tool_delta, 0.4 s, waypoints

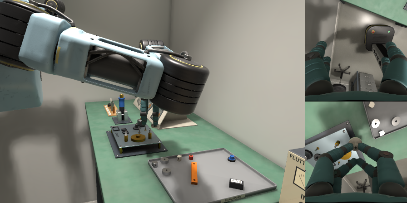R -4 255 715, 0 100 -1, -5 -1 -100, 6, tips 19 -12 130, 19 10 131, -19 7 130, -19 -4 131. L -405 100 1032, 0 100 0, 58 0 -81, 112, tips 19 66 131, 19 -66 131, -19 -66 131, -19 66 131. Base. Camera 373, 0 26 97, 100 -2 0

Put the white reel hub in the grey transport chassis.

R443410532501500461494t500506498i500491496m500491496r500509495 L500500500500500500500 B500500500
